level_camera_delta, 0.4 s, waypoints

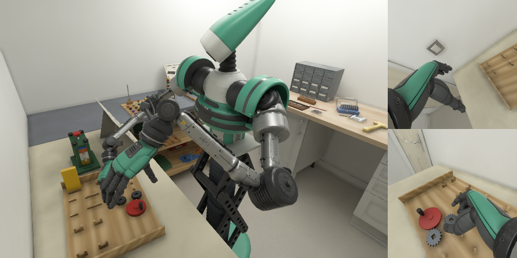R -314 694 699, 56 76 -32, -50 1 -87, 35, tips 15 12 124, 15 81 125, 6 44 75, -10 40 67, -21 39 60. L -148 397 411, 0 100 0, 83 0 56, 96, tips 15 12 123, 21 -106 124, 4 -106 125, -13 -107 122, -28 -104 102. Base. Camera 1631, 1 48 88, 100 -2 0

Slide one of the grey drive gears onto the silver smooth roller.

R500509500499500500501t500499500i500500500m500500500r500500499l500500500 L500500500 B500500500
